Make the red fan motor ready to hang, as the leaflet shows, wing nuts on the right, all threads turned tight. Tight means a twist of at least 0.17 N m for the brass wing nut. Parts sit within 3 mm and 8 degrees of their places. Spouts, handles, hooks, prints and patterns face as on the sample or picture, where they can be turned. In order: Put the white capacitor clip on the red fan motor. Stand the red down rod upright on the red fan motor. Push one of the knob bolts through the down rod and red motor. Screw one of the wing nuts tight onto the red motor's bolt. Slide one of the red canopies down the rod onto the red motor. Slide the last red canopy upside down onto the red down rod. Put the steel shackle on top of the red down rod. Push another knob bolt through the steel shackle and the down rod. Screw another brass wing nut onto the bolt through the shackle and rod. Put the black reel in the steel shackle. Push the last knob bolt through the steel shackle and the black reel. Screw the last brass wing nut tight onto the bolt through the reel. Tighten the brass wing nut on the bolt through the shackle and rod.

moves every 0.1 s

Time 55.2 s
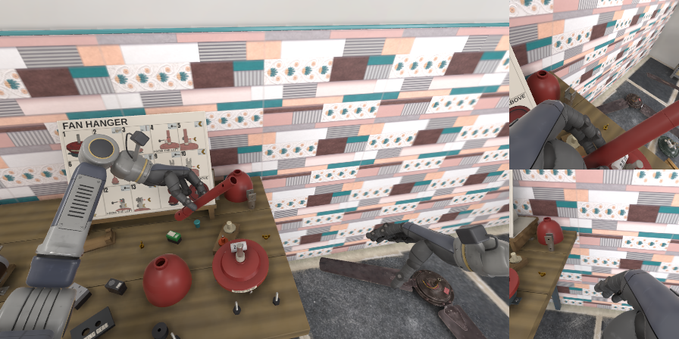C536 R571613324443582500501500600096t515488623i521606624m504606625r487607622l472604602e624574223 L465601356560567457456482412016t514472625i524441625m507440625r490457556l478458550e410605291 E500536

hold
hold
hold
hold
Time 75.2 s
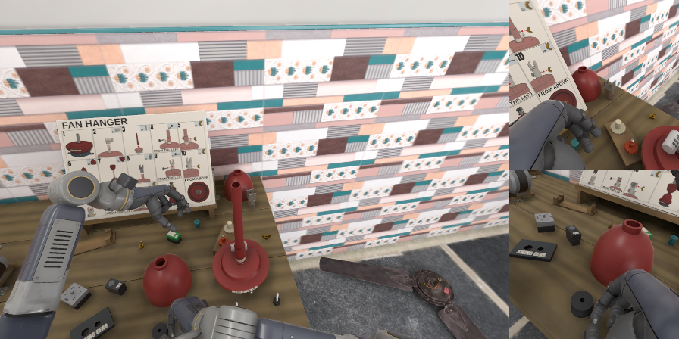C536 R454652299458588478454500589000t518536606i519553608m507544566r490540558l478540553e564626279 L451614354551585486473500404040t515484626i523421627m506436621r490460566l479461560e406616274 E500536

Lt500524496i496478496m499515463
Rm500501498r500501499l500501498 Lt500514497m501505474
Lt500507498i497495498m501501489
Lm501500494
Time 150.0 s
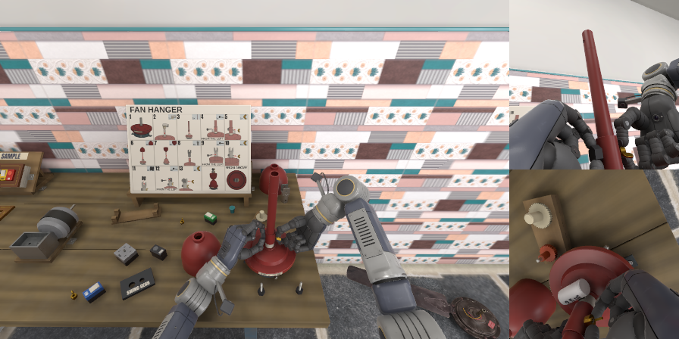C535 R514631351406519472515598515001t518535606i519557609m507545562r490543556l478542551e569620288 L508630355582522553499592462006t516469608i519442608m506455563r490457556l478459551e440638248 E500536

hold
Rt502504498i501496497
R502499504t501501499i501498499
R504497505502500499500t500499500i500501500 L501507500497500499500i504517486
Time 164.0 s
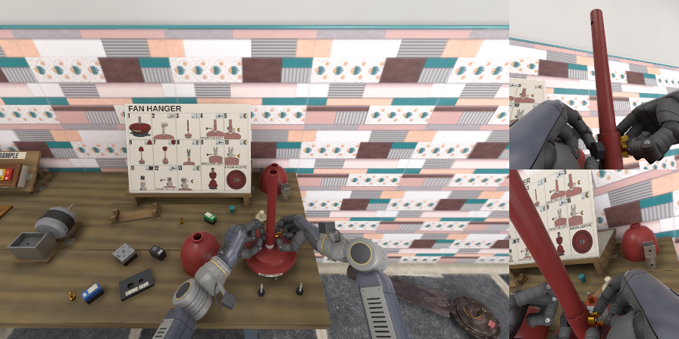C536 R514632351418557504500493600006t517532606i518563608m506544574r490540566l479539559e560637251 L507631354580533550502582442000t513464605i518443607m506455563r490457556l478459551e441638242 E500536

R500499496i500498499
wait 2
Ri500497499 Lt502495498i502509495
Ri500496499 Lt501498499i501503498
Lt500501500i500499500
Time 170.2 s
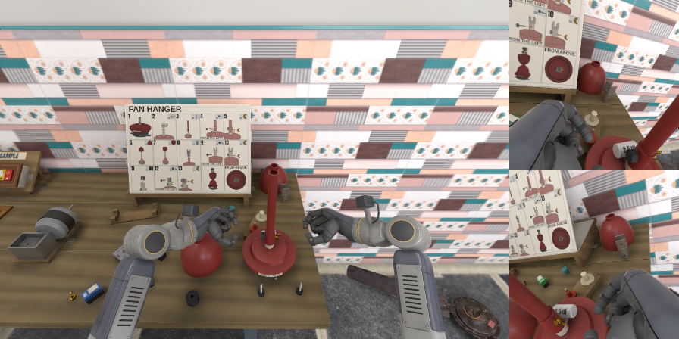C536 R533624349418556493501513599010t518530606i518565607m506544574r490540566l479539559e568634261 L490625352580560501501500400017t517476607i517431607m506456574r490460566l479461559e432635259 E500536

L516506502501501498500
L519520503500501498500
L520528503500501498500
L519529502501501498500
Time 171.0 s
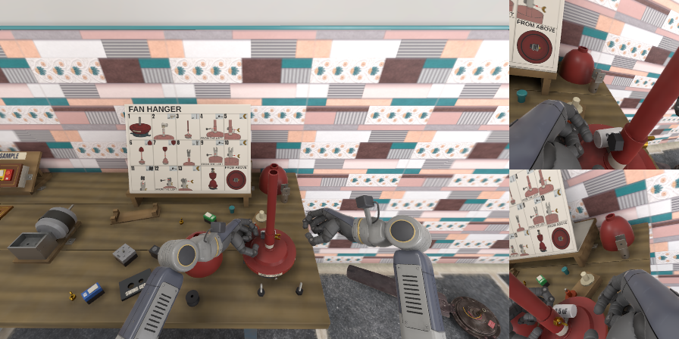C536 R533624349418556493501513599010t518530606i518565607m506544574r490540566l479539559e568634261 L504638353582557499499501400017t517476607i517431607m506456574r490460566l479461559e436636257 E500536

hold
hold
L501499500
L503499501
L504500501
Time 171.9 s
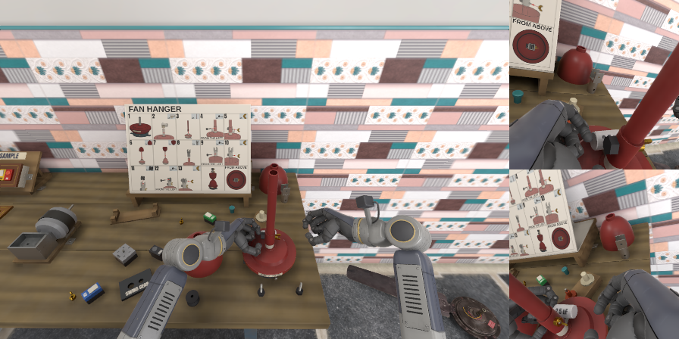C536 R533624349418556493501513599010t518530606i518565607m506544574r490540566l479539559e568634261 L505638354582557499499500400017t517476607i517431607m506456574r490460566l479461559e436636258 E500536

hold
L496496499
L492493499i500499501
L487489500
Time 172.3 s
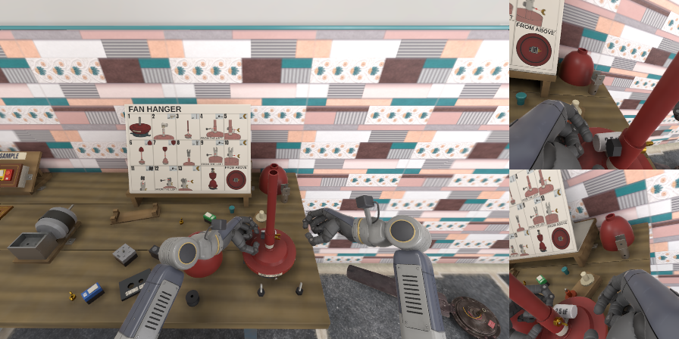C536 R533624349418556493501513599010t518530606i518565607m506544574r490540566l479539559e568634261 L503636354582557499499500400017t517476607i517431608m506456574r490460566l479461559e435636258 E500536

L485487499
L486488499
L490492499i500500499
L495496499
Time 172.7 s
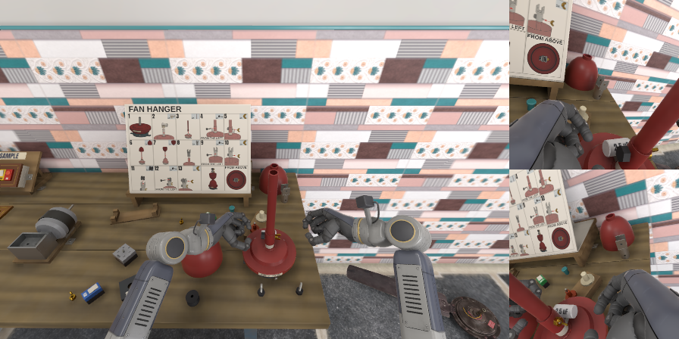C536 R533624349418556493501513599010t518530606i518565607m506544574r490540566l479539559e568634261 L498632354582557499499501400018t517476607i517430608m506456574r490460566l479461559e434635259 E500536

hold
L500499499
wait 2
Rt500497504i499504506
Rt500486514i497516515
Rt500475518i497531517
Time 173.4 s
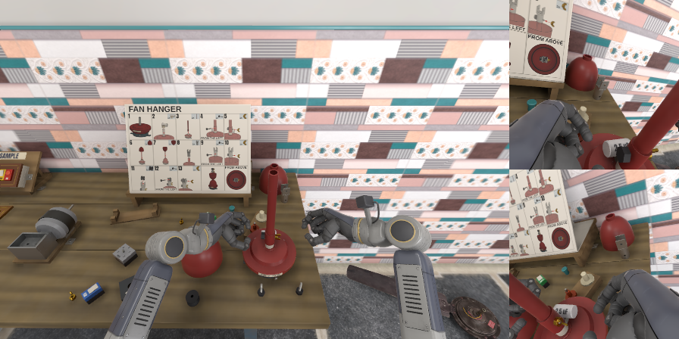C536 R533624349418556493501513599016t518526611i516570615m506544574r490540566l479539559e568634261 L498632354582557499499501400018t517476607i517430607m506456574r490460566l479461559e434635259 E500536

Rt499466513i499535509
Rt499471504
Rt498483499
Rt498493498i500503499
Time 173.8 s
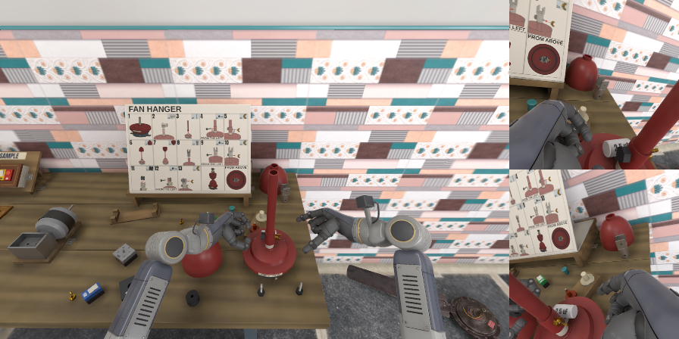C536 R533624349418556493501513599069t517490624i515605624m506544574r490540566l479539559e568634261 L498632354582557499499501400018t517476607i517430607m506456574r490460566l479461559e434635259 E500536

hold
hold
hold
hold
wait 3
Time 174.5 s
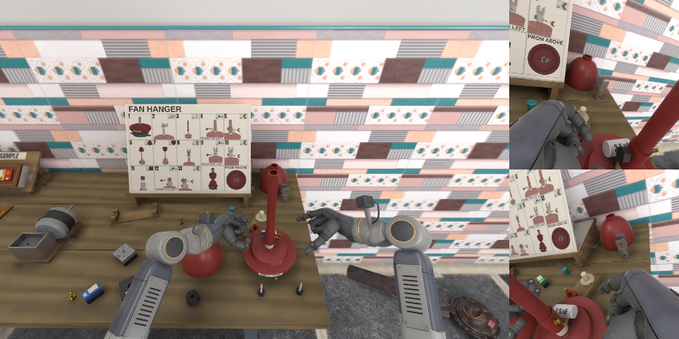C536 R533624349418556493501513599071t515488623i515606624m506544574r490540566l479539559e568634261 L498632354582557499499501400018t517476607i517430607m506456574r490460566l479461559e434635259 E500536

R503498503500502500500t500508502i500492502 L494495500500500501500
R508495508500506499500t500517502i500482502 L488490501500499502500
R515492515501511498500 L477483502500498504500
R520490521502516497500t500512500i500488500 L467478502499497507500
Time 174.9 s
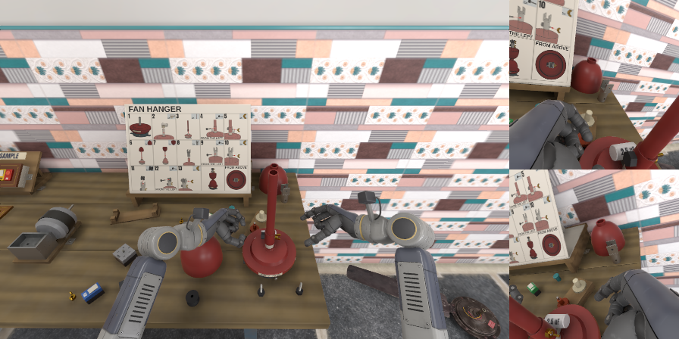C536 R536623354418558501510513599050t515502625i515590626m506544574r490540566l479539559e569633262 L492628355580560501500500400018t517476607i517430607m506456574r490460566l479461559e433635261 E500536

R525487526502520497500t500509500i500489500 L458475502499496510500e481491515
R528486530502522497500t500511500i500489500 L451475501499496511500
R526487528502521496500t500504500i500496500 L447479498498495513500
R522489524502519497500t501518498i501484498m500500498r500500498l500500499 L447484496498494514500
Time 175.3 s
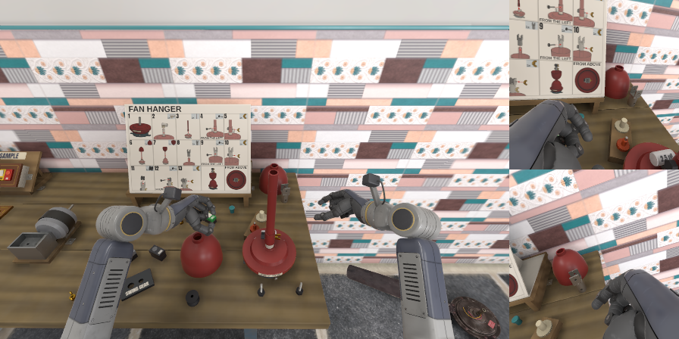C536 R548617367426561527540509591033t515513625i515579626m506544574r490540566l479539559e570631266 L471618355569573505508499400018t517476607i517430607m506456574r490460566l479461559e424630266 E500536

R516491516501514498500t500502500i500498500m500500501r500500501l500500501 L452488495499494514500
R510494509501508498500t500502500m500500501r500500501 L458492495499495512500
R505497504501504499500 L470495496499497509500
L482496498499498505500
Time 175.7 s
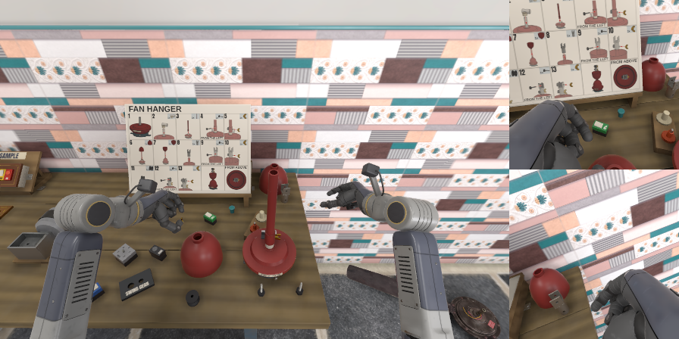C536 R554615373432563538553507585027t515517625i515576625m506544574r490540566l478539560e571630269 L454615354555583508515500401018t517476607i517430607m506456574r490460566l479461559e419627268 E500536

L492498499500499502500
L498499499500500501500
hold
hold
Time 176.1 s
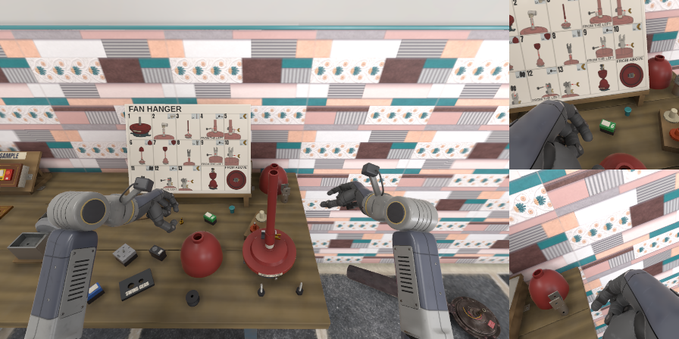C536 R554615373432562538553506584028t515517625i515577626m506544575r490540566l478539560e571630269 L450615354552585508516500401018t517476607i517430607m506456574r490460566l479461559e418627269 E500536

hold
hold
B501497504
B502487516
B504473533
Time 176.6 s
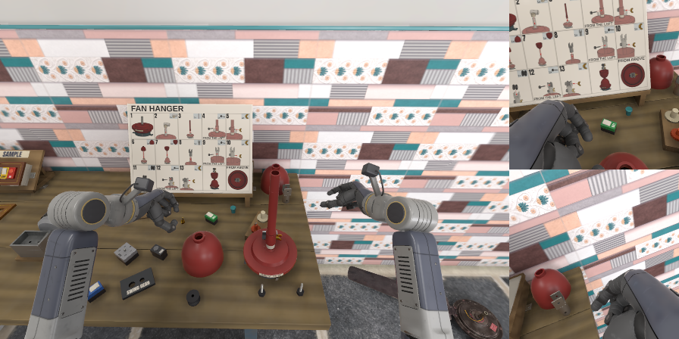C536 R554615373432563538553506584028t515517625i515577626m506544575r490540566l478539560e572630269 L451615354553585508516500401018t517476607i517430607m506456574r490460566l479461559e419627269 E500536

B507460549
B510452559
B511448564
B510449563
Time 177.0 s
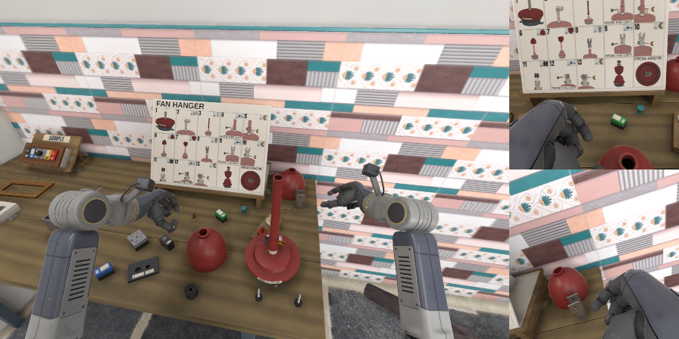C536 R554615373432562538553507584028t515517625i515577626m506544575r490540566l478539560e570630269 L450615354552585508516500401018t517476607i517430607m506456574r490460566l479461559e417627269 E500536

B509454557
B507464546
B505475532
B502489515
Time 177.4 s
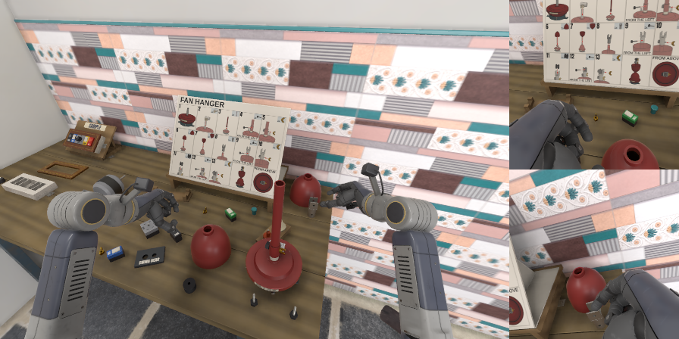C536 R553615373432562538553507584028t515517625i515577626m506544575r490540566l478539560e569630269 L450615354552585508516500401018t517476607i517430607m506456574r490460566l479461559e416627269 E500536

hold
hold
hold
hold
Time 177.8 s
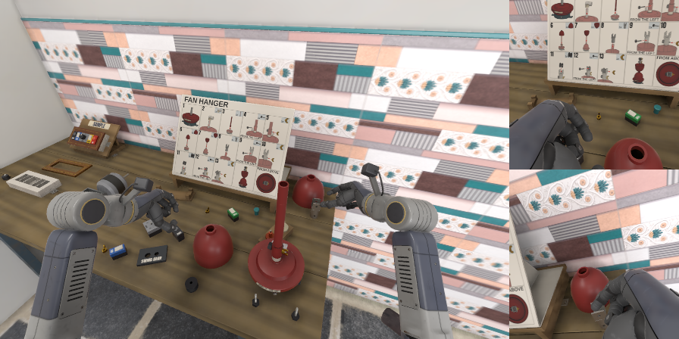C536 R554615373432563538553506584028t515517625i515577626m506544575r490540566l478539560e571630269 L450615354553585508516500401018t517476607i517430607m506456574r490460566l479461559e418627269 E500536

hold
hold
hold
hold
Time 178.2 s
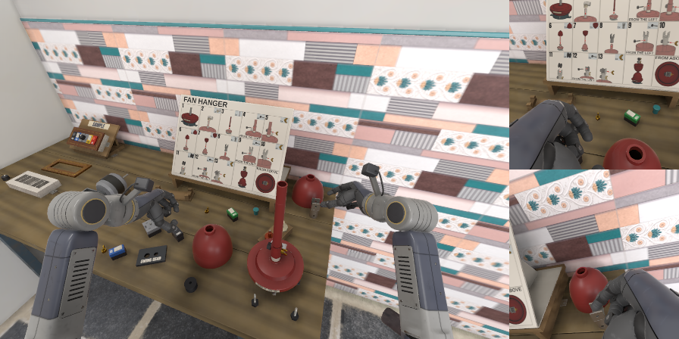C536 R554615373432562538553506584028t515517625i515577626m506544575r490540566l478539560e571630269 L450615354552585508516500401018t517476607i517430607m506456574r490460566l479461559e418627269 E500536

R501500505500502500500
R503502513500504499500
R506504524501507499500
R508507535501511498500
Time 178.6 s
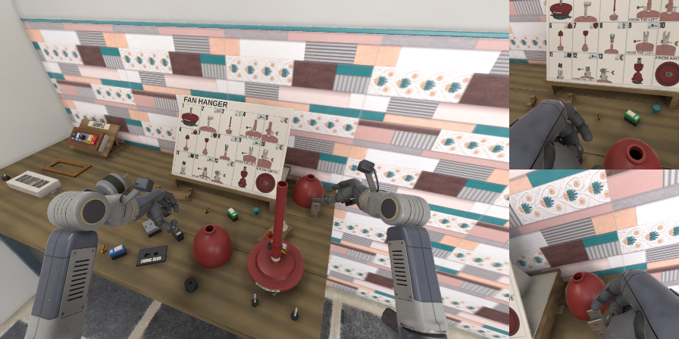C536 R555616379435563542558506581028t515517625i515577626m506544575r490540566l478539560e571629272 L450615354552585508516500401018t517476607i517430607m506456574r490460566l479461559e418627269 E500536

R510508544501514498500
R511509549502515497500
R510508546502514497500
R508506539502513498500
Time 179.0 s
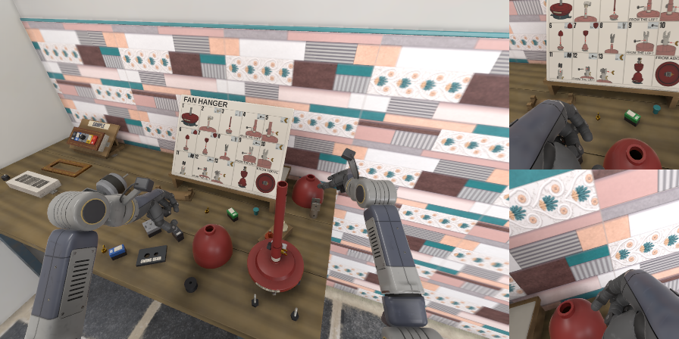C536 R560620400447564555574502568028t515517625i515577626m506544575r490540566l478539560e569623283 L450615354552585508516500401018t517476607i517430607m506456574r490460566l479461559e418627269 E500536

R506504527502510499500
R504502516501506499500
R502501507
R501500502
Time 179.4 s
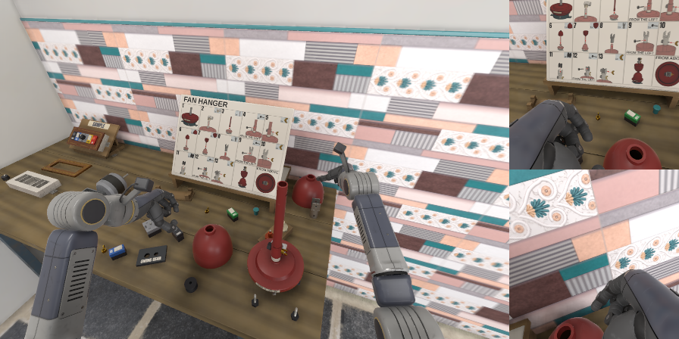C536 R562622409454564561580500560028t515517625i515577626m506544575r490540566l478539560e567619288 L450615354552585508516500401018t517476607i517430607m506456574r490460566l479461559e418627269 E500536

hold
hold
R496504504
R491510509
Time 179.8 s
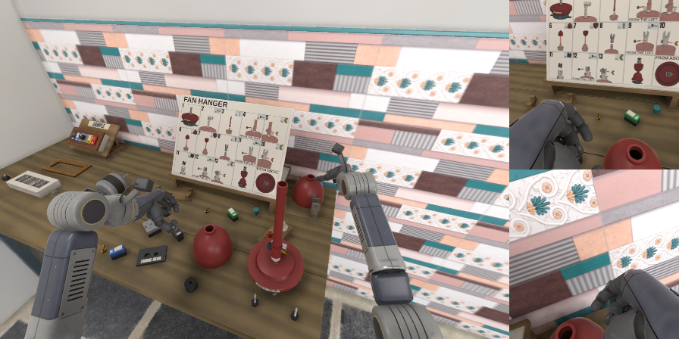C536 R561623411454564561580500560028t515517625i515577626m506544575r490540566l478539560e567618289 L450615354552585508516500401018t517476607i517430607m506456574r490460566l479461559e418627269 E500536

R487515514
R487517516500501500500
R488515515
R490512512
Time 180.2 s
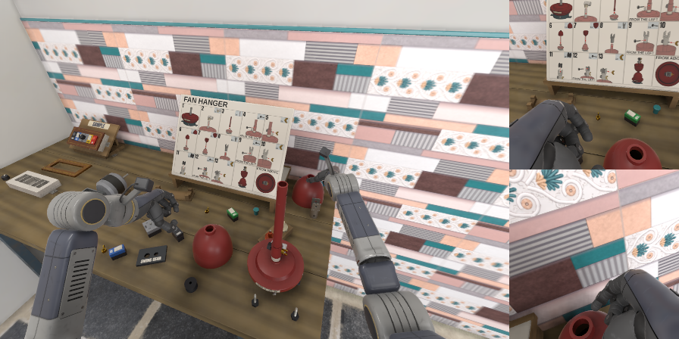C536 R556631418454564561580500560028t515517625i515577626m506544575r490540566l478539560e563615293 L450615354552585508516500401018t517476607i517430607m506456574r490460566l479461559e418627268 E500536

R493508508
R495506505
hold
hold
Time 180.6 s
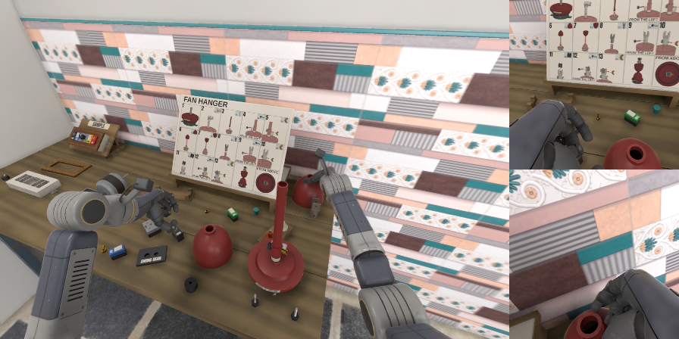C536 R554633420454564561580500560028t515517625i515577626m506544575r490540566l478539560e562613295 L450615354552585508516500401018t517476607i517430607m506456574r490460566l479461559e418627269 E500536

hold
hold
hold
R501500499
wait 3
Rt500505500i500495500
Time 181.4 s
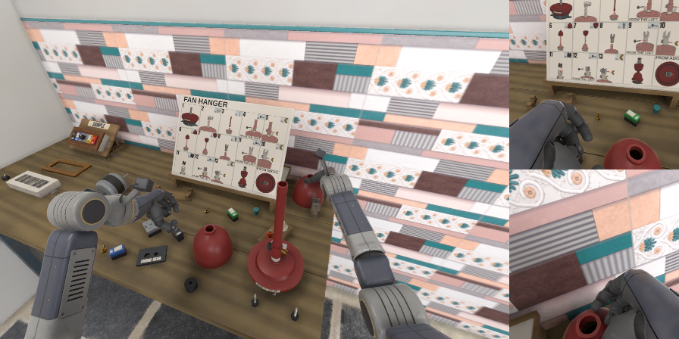C536 R554633420454564561580500560028t515517625i515577626m506544575r490540566l478539560e562613295 L450615354552585508516500401018t517476607i517430607m506456574r490460566l479461559e418627269 E500536

hold
Rt500505500i500495500
Rt500505500i500494500
Rt500505500i500494500
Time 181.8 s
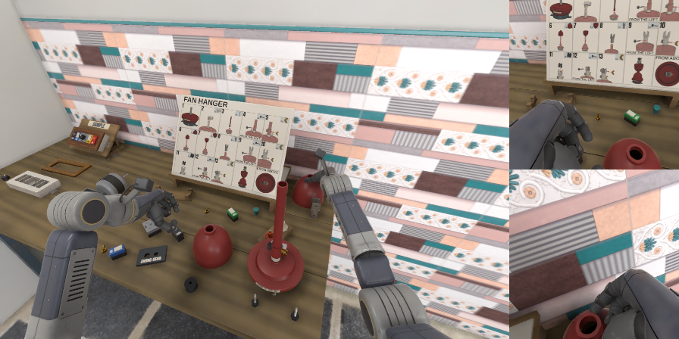C536 R554633420454564561580500560019t515523625i515570626m506544575r490540566l478539560e562613295 L450615354552585508516500401018t517476607i517430607m506456574r490460566l479461559e418627269 E500536

Rt500505500i500494500
Rt500501500i500494500
Rt500507498i500493498m500500499r500500499l500500499
Rt501513496i502487496m500500497r500500497l501500497
Rt501520494i502483494
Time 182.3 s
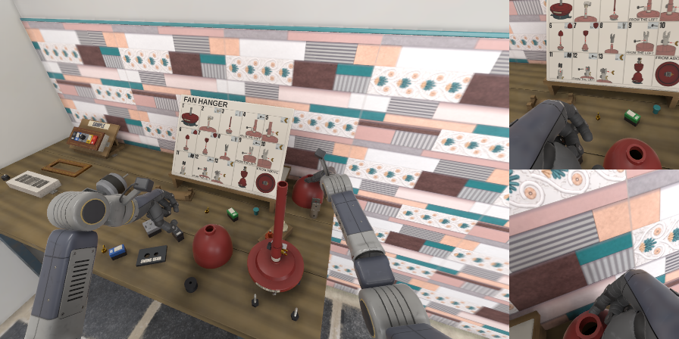C536 R554633420454564561580500560016t515524624i515567626m506544574r490540565l478539559e562613295 L450615354552585508516500401018t517476607i517430607m506456574r490460566l479461559e418627269 E500536

Rt502519495m500500497r500500497
Rm500500497r500500497l501500497
Rm500500497
R500500499500500500500m500500497r500500497
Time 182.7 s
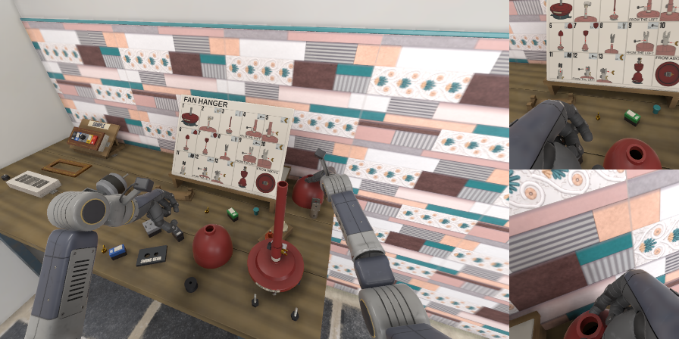C536 R554633420454564562580500560015t515525624i515566625m507544569r490540561l479539555e562613295 L450615354552585508516500401018t517476607i517430607m506456574r490460566l479461559e418627269 E500536

Rm500500497r500500497l500500498
Re507497501
Rm500500497r500501497l500500498e514495502
Re517493502
